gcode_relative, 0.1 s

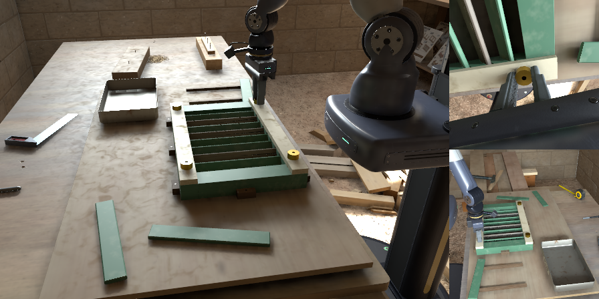R 311 -215 95, 0 0 -100, 16 -99 0, 23. Base. Camera 564 835 520, -13 -87 -48, -99 15 0

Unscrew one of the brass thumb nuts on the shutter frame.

G91 G1 X-0.2 Y-0.3 Z0.2 A0.0 B-0.1 C12.2 S0.0
